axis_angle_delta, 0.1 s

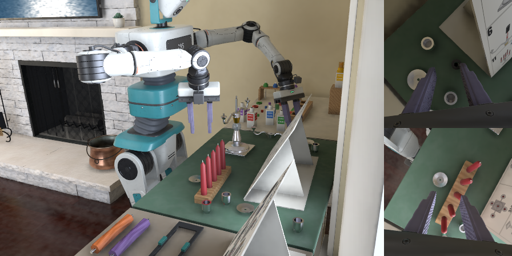R 338 -235 1001, -10 24 -97, 92 39 0, 46. L 559 220 875, 28 -19 -94, -56 -83 0, 46. Base. Camera 857 -1291 1426, -44 83 -34, 89 45 -5

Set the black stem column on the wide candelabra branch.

right position: 0.0 0.0 0.0
left position: 0.1 -1.8 -1.3; rotation: 0.00 0.01 -1.00 7.7
base: 0.0 0.0 0.0
